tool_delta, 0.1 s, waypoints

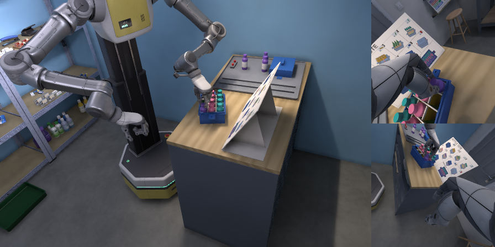R -279 719 845, 0 100 0, 93 0 37, 31, tips 13 18 134, 16 83 135, 7 47 80, -11 44 71. L 9 771 1109, 0 100 -1, -64 1 77, 7, tips 16 -34 134, 17 -66 135, 7 -48 68, -11 -46 60. Base. Camera 1700, -7 62 78, 99 11 0

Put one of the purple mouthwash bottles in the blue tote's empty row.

R500500500500500499500t500500500i500500500m500501499r500500499 L500500504499500500493t500500499i500501500m500500501r500501501 B500500500
